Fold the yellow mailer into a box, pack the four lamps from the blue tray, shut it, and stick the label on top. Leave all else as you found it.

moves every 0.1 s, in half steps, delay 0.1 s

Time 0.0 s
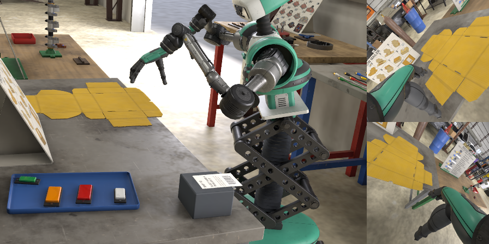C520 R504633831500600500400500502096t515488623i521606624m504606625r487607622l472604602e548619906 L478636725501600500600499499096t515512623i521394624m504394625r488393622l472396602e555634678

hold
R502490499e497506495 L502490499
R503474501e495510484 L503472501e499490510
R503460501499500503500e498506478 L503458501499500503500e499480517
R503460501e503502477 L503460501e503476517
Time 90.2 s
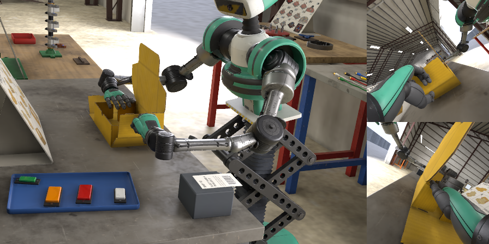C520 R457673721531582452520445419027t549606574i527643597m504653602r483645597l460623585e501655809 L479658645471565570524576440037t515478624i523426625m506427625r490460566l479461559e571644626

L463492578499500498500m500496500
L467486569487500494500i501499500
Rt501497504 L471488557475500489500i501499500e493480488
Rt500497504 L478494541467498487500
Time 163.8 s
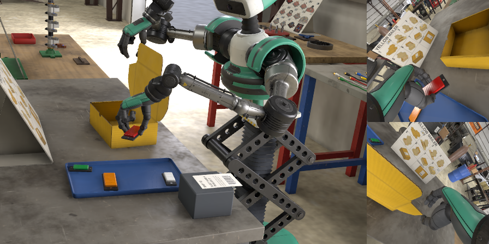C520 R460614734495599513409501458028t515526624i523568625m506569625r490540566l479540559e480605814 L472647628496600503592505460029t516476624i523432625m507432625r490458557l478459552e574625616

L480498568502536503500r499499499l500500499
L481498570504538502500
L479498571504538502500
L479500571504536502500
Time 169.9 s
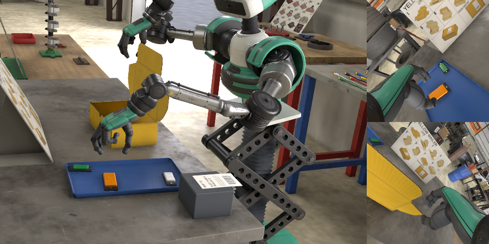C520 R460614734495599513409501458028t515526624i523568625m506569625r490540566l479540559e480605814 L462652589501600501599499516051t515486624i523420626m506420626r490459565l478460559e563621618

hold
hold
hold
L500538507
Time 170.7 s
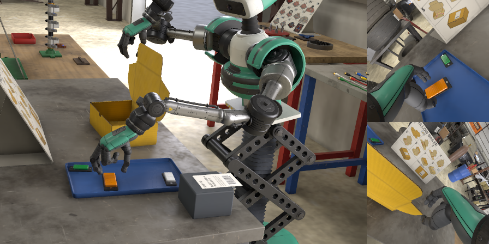C520 R460614734495599513409501458028t515526624i523568625m506569625r490540566l479540559e480605814 L462667589501600501598499521051t515486624i523420626m506420626r490459565l478460559e565626619

L501542502
L500524500
hold
hold
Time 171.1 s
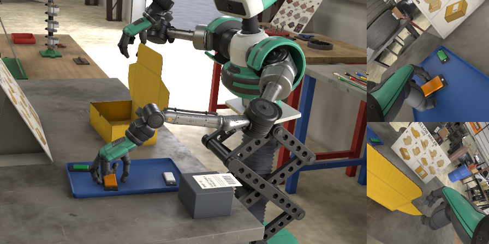C520 R460614734495599513409501458028t515526624i523568625m506569625r490540566l479540559e480605814 L462672589501600501598499522051t515486624i523420626m506420625r490459565l478460559e565628620

Lt500497500i500503500m500503500
Lt500492500i500509500m500508500
L503504501t500488500i500512500m500512500
Lt500489500i500512500m500512500
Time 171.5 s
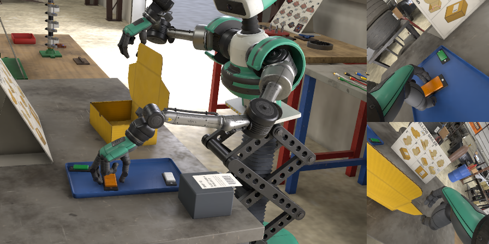C520 R460614734495599513409501458028t515526624i523568625m506569625r490540566l479540559e480605814 L462672589500600501598500522038t515480624i524427626m506427625r490459565l478460559e565628620

Lt500490500i500506500m500505500
Lt500497499i500502499m500501499
Lt501494498i500503498m500502498r500500499l501500499
Lm500503498r500500497l501500498
Lt501492499i499506499m500505499
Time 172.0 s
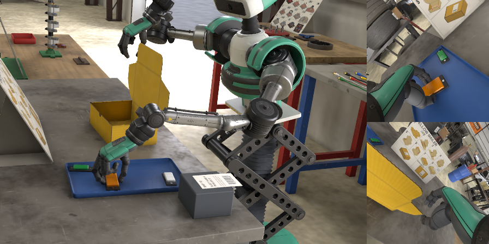C520 R460614734495599513409501458028t515526624i523568625m506569625r490540566l479540559e480605814 L462672589501600501598499522034t515478624i524429625m506429625r490459565l478460559e565628620

Lr500500497l500500498
hold
L502498499
L501464502
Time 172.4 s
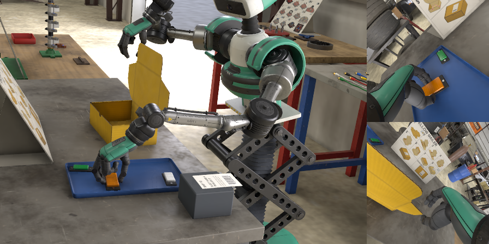C520 R460614734495599513409501458028t515526624i523568625m506569625r490540566l479540559e480605814 L462672589501600501598499521033t515478624i524430625m506430625r490459562l478460556e565628620

L500426507500504500500
L499420526500514500500t500492498m500504499l501500499
L500436547500526500500t500490498i500505499r500499499
L501452560500534500500e501484495
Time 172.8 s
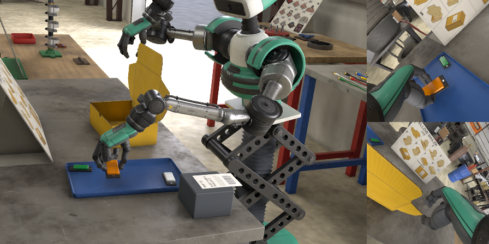C520 R460614734495599513409501458028t515526624i523568625m506569625r490540566l479540559e480605814 L462659593501600501599499515030t515477624i523431625m506431625r490459562l479460556e565624618

L500458566500536500500t501488498i500506499m500506499r500499498l500499498
L500466570502538499500
L499468573502538499500t501486497i499507499m499507498r500499497l500499498
L498472571500538500500t501484496i499509498m499509497
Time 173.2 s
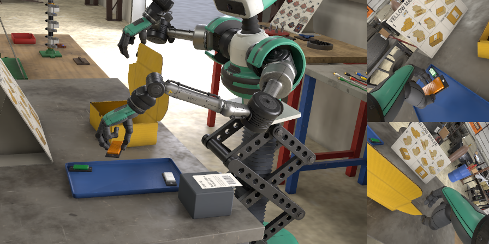C520 R460614734495599513409501458028t515526624i523568625m506569625r490540566l479540559e480605814 L462651607501600500599499487030t515476624i524432625m507432626r490458560l478459554e564622618

L498476571501538502500t501483496r500499498l500499498
L500486570503538501500t502481495i499510498m500509497r500499498
L500494570502538499500
L500498570502538499500
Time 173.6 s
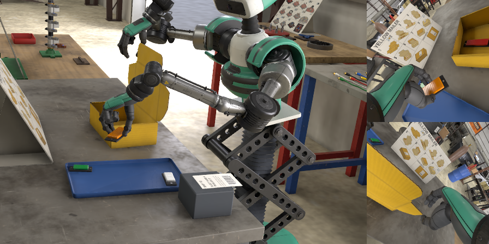C520 R460614734495599513409501458028t515526624i523568625m506569625r490540566l479540559e480605814 L462647622501600500592499460029t515476624i524432626m506432625r490457557l478458552e561623620

L498498571500538500500
L500498570500538500500
L500500570502538499500
L500500570502538499500
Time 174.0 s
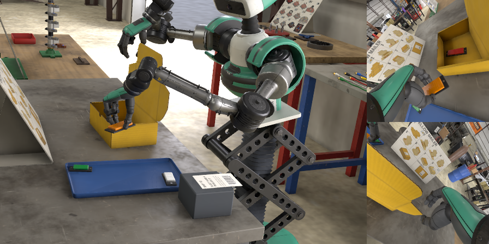C520 R460614734495599513409501458028t515526624i523568625m506569625r490540566l479540559e480605814 L462647638501600500577499436029t515476624i524432626m506432625r490457557l478458552e556625623

L500500570500536500500e473500514
L500502570500536500500e472500515
L501504572502538499500e468502521
L500504570502538499500
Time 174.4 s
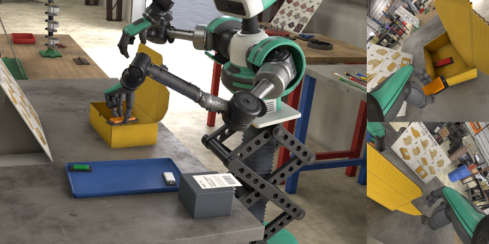C520 R460614734495599513409501458028t515526624i523568625m506569625r490540566l479540559e480605814 L462647653501600500556499417029t515476624i524432626m506432625r490457557l478458552e550625626

L499502568501538502500
L500508566501538502500
L499518561502534499500
L501546544502522499500
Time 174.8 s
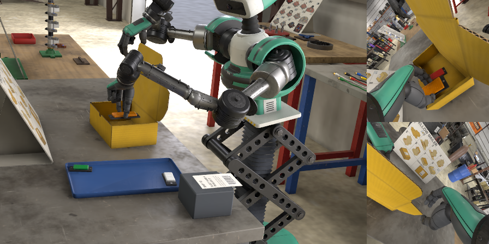C520 R460614734495599513409501458028t515526624i523568625m506569625r490540566l479540559e480605814 L462649667501600501530500405029t515476624i524432626m506432625r490457557l478458552e542626632

L501572525500510500500
L501584509
L502582503
L501566502500500500500
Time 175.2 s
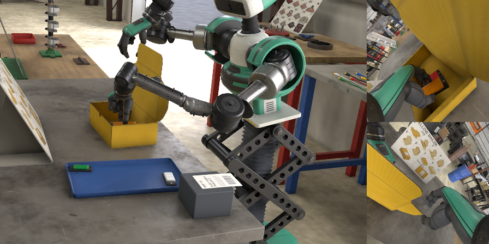C520 R460614734495599513409501458028t515526624i523568625m506569625r490540566l479540559e480605814 L462664672501600501523500403029t515476624i524432626m506432625r490457557l478458552e544633635

L500546500t502486497i499507498m500507498r500500499l500500499
L500522500t501495499i500502499m500503499l500500499
Lt500501500i500499500m500499500r500500501l500500501
Lm500498501r500500501l500500501
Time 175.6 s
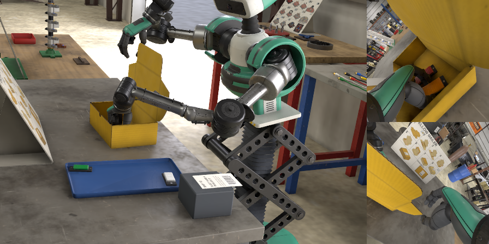C520 R460614734495599513409501458028t515526624i523568625m506569625r490540566l479540559e480605814 L462672673501600501523501403030t515478625i524433625m507432625r490457556l478458551e544635636

Lt500501500i500497500m500497501
Lt500501500i500497500m500496501
Lt500505500i500492500m500493501r500500501l501501501
Lt500509500i500490500m500488500r500500503l500500501
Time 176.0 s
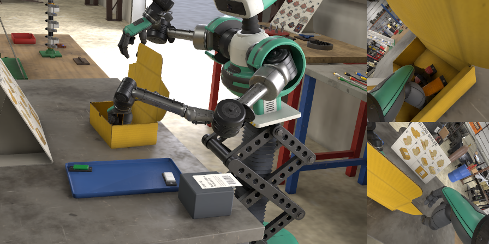C520 R460614734495599513409501458028t515526624i523568625m506569625r490540566l479540559e480605814 L462672672501600501523501403036t515480625i524428626m507429625r490457557l478458552e544635635

Li500493500m500488500r500502506l501502503
Lt500502500m500490500r500501504l500501503
Li499500500r500500503l501502505
Lm499500500r500500502
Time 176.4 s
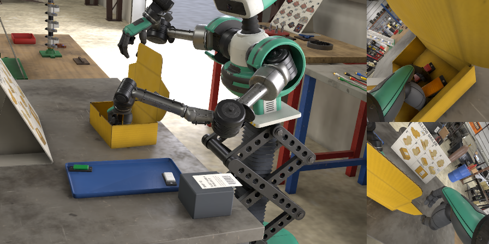C520 R460614734495599513409501458028t515526624i523568625m506569625r490540566l479540559e480605814 L462672672501600501523500403052t515486624i524421626m507417625r490458562l478460556e544635636

Ll501501503
Lt500495500i500502500m500501500r500501503
Lt501490499i500504499m500503499r500501500l500499500
L500496500t501485498i500507499m500505499r500500497l501500498
L500472500t501487498m500506499r500500497l501500497
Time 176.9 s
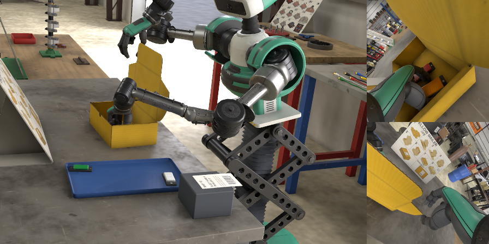C520 R460614734495599513409501458028t515526624i523568625m506569625r490540566l479540559e480605814 L462672672501600500523500403044t515481624i523424625m506420625r490459565l479461558e544635636

L500442500t500504501i500499501m500501501r500500502l500500502e494476490
L500420500t499509501m500502501r500501503l500500502e488466488
L501410497r500500502l500500503
L508418486500492500500i500499500r500500501
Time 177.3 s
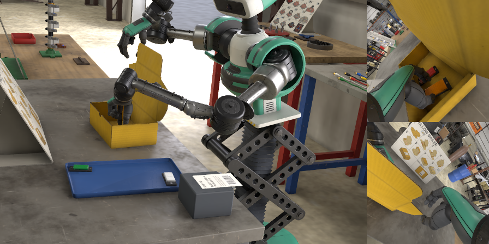C520 R460614734495599513409501458028t515526624i523568625m506569625r490540566l479540559e480605814 L462660672501600501523500403041t515480624i523425626m506423625r490460565l479461559e542629634

L517436474500484500500t500501500
L526462458500476500500
L531482446500468500500
L534494440500464500500
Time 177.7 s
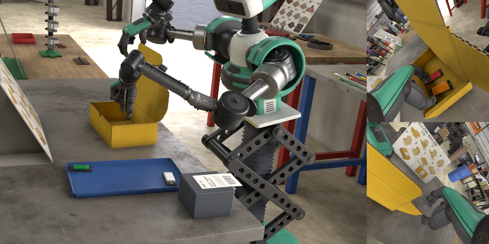C520 R460614734495599513409501458028t515526624i523568625m506569625r490540566l479540559e480605814 L466648665501600500536500407043t515482624i523424626m506424625r490460566l479461560e550627627

L537496441499464498500
L535496442501464497500
L535496442502464499500e567488467
L535496442500464500500
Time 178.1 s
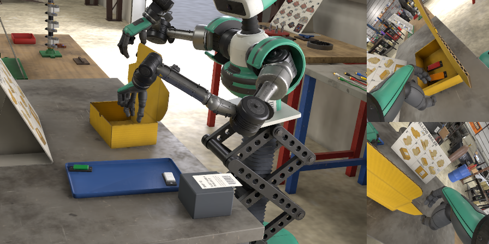C520 R460614734495599513409501458028t515526624i523568625m506569625r490540566l479540559e480605814 L473647653501600501560500420043t515482624i523424626m506424625r490460566l479461560e564627620

L537496441500464500500
L535498442500464500500
L535500442499464498500
L535500442499464498500
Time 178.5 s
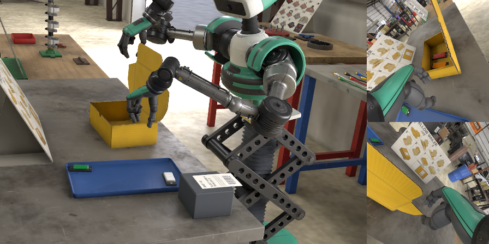C520 R460614734495599513409501458028t515526624i523568625m506569625r490540566l479540559e480605814 L481646640501600501580500439043t515482624i523424626m506425625r490460566l479461560e578623615

L535500442500464500500
L535500442500466500500
L535500442499466498500
L535504442499464498500
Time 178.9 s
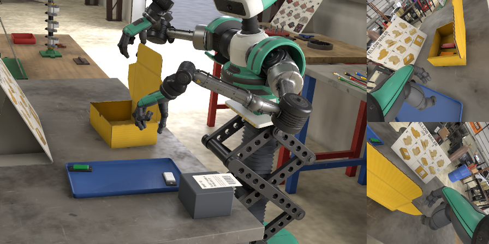C520 R460614734495599513409501458028t515526624i523568625m506569625r490540566l479540559e480605814 L488647627501600501593499462043t515482624i523424626m506425625r490460566l479461560e592617613

L535508442500464500500
L537510441500464500500
L536510439498464501500
L535512442498464501500
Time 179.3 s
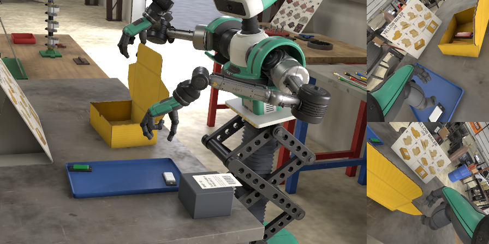C520 R460614734495599513409501458028t515526624i523568625m506569625r490540566l479540559e480605814 L496648614501600501599499489043t515482624i523424626m506425625r490460566l479461560e604607613

L535512442499464498500
L535512442499464498500
L533514445500466500500
L520508467500480500500
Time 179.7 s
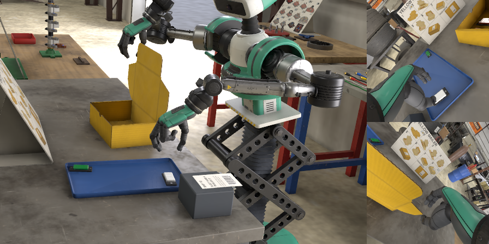C520 R460614734495599513409501458028t515526624i523568625m506569625r490540566l479540559e480605814 L503651601501600501599499516043t515482624i523424626m506425625r490460566l479461560e611597615

L507502489
hold
L500500500
L500506500i500501500
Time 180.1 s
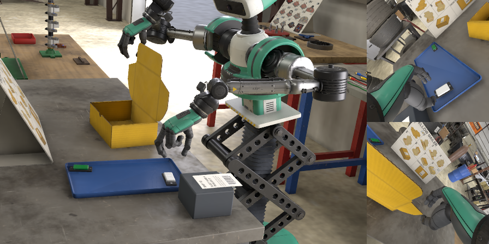C520 R460614734495599513409501458028t515526624i523568625m506569625r490540566l479540559e480605814 L505652599501600501598499522043t515482624i523424626m506425625r490460566l479461560e611596616

L499538505500498500500t500495500i500503500m500502500l500500499
L495570510t500498500i500502500m500501500l500500499
L495574510t500495499i500503499m500503499
L496560505t500501500i500499500m501500500l500500501
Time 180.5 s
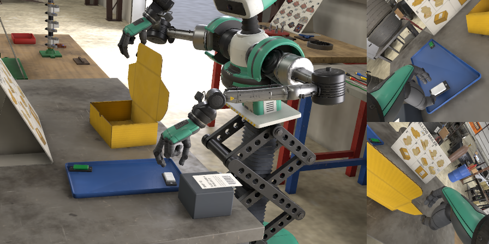C520 R460614734495599513409501458028t515526624i523568625m506569625r490540566l479540559e480605814 L504664600501600501597498522038t515479624i523427625m506426625r490460566l479461559e610599615

L501548502i500499500l500500501
L501540502m500499501
L501524502
hold
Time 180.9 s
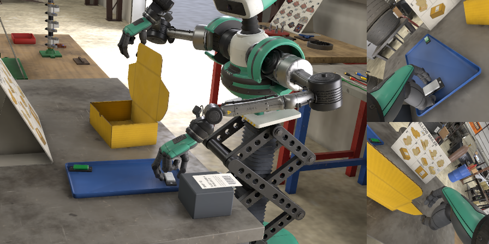C520 R460614734495599513409501458028t515526624i523568625m506569625r490540566l479540559e480605814 L504672600501600501597499522039t515480624i523426625m506426625r490460566l479461560e608602614

hold
Lt500497500i500503500m500503500
Lt500492500i500508500m500509500
Lt500488500i500512500m500512500
Lt500489500i500512500m500511500
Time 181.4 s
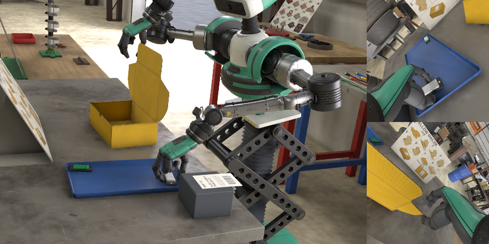C520 R460614734495599513409501458028t515526624i523568625m506569625r490540566l479540559e480605814 L504672600501600501597499522030t515475624i524431626m506431625r490460566l479461560e609602614

Lt501498499i500501499m500501499l500500499
Lt501494498i499500499m500501498r500500498l500500498
Lm500500498r500500497l501500497
Lt501490498i500506499m500506499
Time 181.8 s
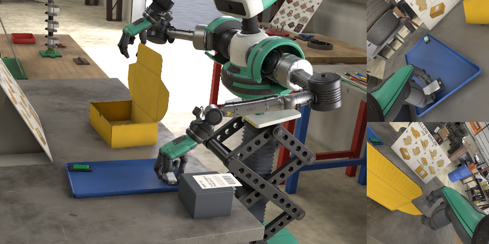C520 R460614734495599513409501458028t515526624i523568625m506569625r490540566l479540559e480605814 L504672600501600501597499522026t515474624i523433625m506433625r490460565l478461559e609602614

Lr500499498l500499498
hold
hold
L498462501
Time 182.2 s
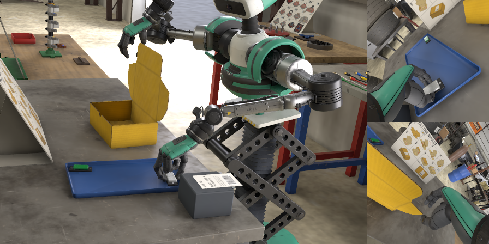C520 R460614734495599513409501458028t515526624i523568625m506569625r490540566l479540559e480605814 L504672600501600501597499522024t515473624i524434626m507435626r491459562l478460556e609602614

L495424508500502500500
L487418524499512503500
L477438544499526503500t501490498i499505499m499505498r499500498l501500499
L467456555499534503500t501488498l500500498
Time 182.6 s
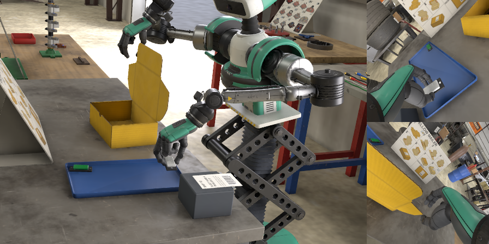C520 R460614734495599513409501458028t515526624i523568625m506569625r490540566l479540559e480605814 L501657605500600500599500513022t515472624i524435625m506435626r490459562l479460556e609600615

L463466559502538503500t502487497i499506499m500506498r500500497l500499498
L464470564502538503500
L464470564502538503500t502485496i499508498m500507497r500499498l501499499
L464470564500538504500e453544496
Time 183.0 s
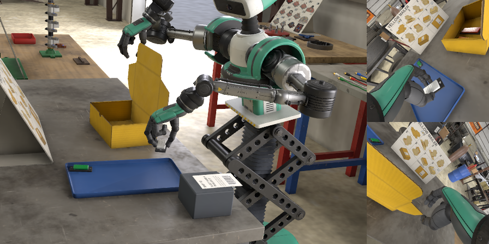C520 R460614734495599513409501458028t515526624i523568625m506569625r490540566l479540559e479605814 L493651619498600501599502485022t516472625i524435626m507435626r490459559l478459554e602610613

L464476564502538503500t501483495i498509497m499509496r500499498l500500498
L464482564502538503500
L464490564502536503500t501482494r500499498l500500498
L464496564502536503500
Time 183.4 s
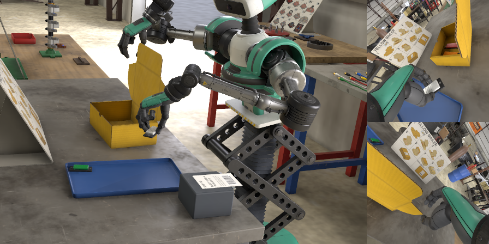C520 R460614734495599513409501458028t515526624i523568625m506569625r490540566l479540559e480605814 L485647633496600503591505458021t515472624i523436625m506436625r490458557l478459552e589619613

L465498563502538503500
L465500563502538503500
L464500564504536502500
L463500562504536502500
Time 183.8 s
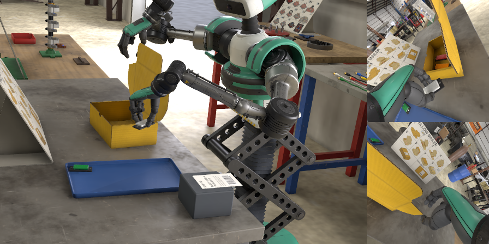C520 R460614734495599513409501458028t515526624i523568625m506569625r490540566l479540559e480605814 L477647646495600506575508435021t515472624i523436625m506436625r490457556l478459551e575626616

L464500564502538503500
L464500564502538503500
L464502564504538502500
L463502562504536502500
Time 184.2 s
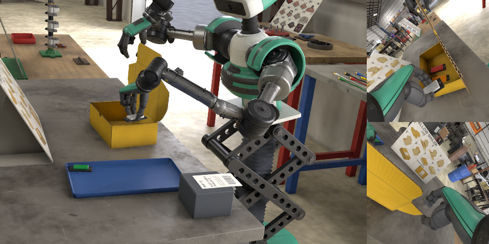C520 R460614734495599513409501458028t515526624i523568625m506569625r490540566l479540559e480605814 L469647660496599510553511416021t515472624i523436625m506436625r490457556l478459551e559630623

L462502565504536502500
L458504574504534502500e428494543
L453510582504530502500
L458528574504522502500
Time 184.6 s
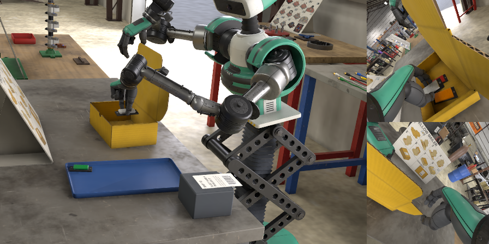C520 R460614734495599513409501458028t515526624i523568625m506569625r490540566l479540559e479605814 L460648676497599514530514406021t515472624i523436625m506436625r490457556l478459551e543629633

L468552559504516502500
L482570532
L495576510501502502500
L500564500
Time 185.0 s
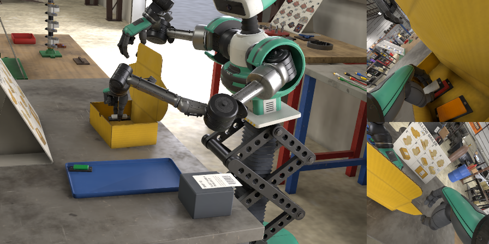C520 R460614734495599513409501458028t515526624i523568625m506569625r490540566l479540559e479605814 L456662684498599516523516404021t515472624i523436625m506436625r490457556l478459551e539634639

L502546499t501486496i499507498m500507497
L501524502t500495499i500502499m500502499
Lt500501500i500499500m500499500
Lt500501500i500499500m500499500
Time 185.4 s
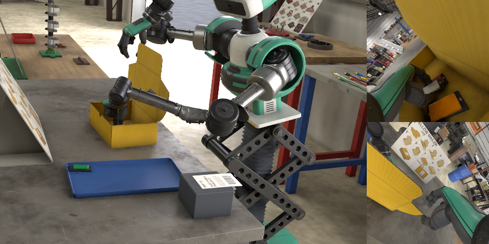C520 R460614734495599513409501458028t515526624i523568625m506569625r490540566l479540559e480605814 L456668685497599516523516404023t515473624i524435625m506435625r490457556l478459551e540637640

Lt500502500i500498500m500498500
Lt500502500i500498500m500497500
Lt500505500i500494500m500494500r500501501l500501501
Lt500506500i500494500m500494500r500502504l501502503
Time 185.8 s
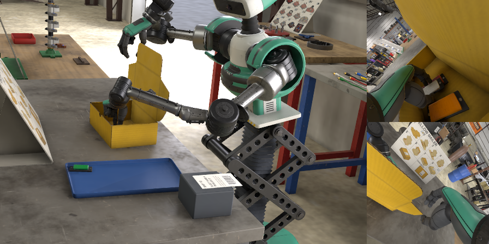C520 R460614734495599513409501458028t515526624i523568625m506569625r490540566l479540559e480605814 L456668685497599516523516404029t515476624i523431626m506431625r490457557l478459551e540637640

Lt500504500r500501504l501501505
L502500499500502500500r500503504l500501504
Lr500501505
L500498500l500500502
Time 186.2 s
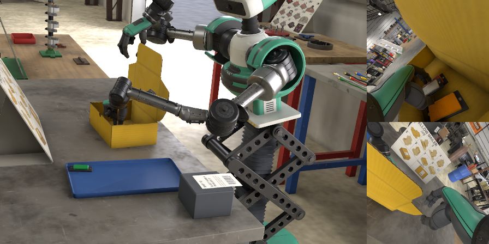C520 R460614734495599513409501458028t515526624i523568625m506569625r490540566l479540559e480605814 L456669684497599516522516404038t515480624i524427626m506427625r490461562l478461556e540637640

Lr500499504
Lr500500502l501500502
hold
L500496500l500500502
L500470500
